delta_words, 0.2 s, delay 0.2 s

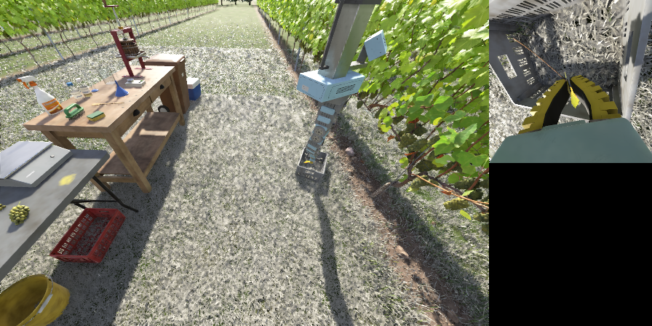R 810 1356 1397, 20 93 31, -32 36 -88, 2. Base. Camera 1557, 1 70 71, 100 -2 0

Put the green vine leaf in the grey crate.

R right 1 down 43 tipaway 0 close 2 B500500500
